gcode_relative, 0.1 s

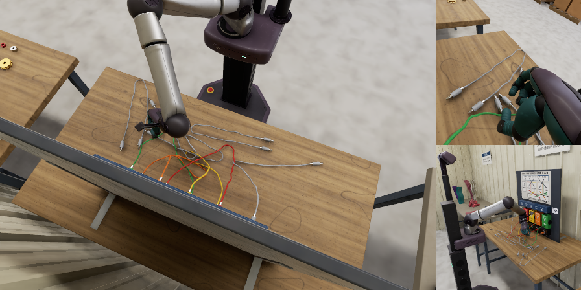R 552 -142 113, 28 -31 -91, -75 -66 -1, 13, tips 17 28 106, 17 67 107, 6 44 74, -10 40 66, -21 39 60. Base. Camera 837 254 998, -34 -14 -93, -39 92 0

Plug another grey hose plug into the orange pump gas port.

G91 G1 X-10.1 Y-1.9 Z-14.9 A0.6 B-0.3 C-4.6 S13.2
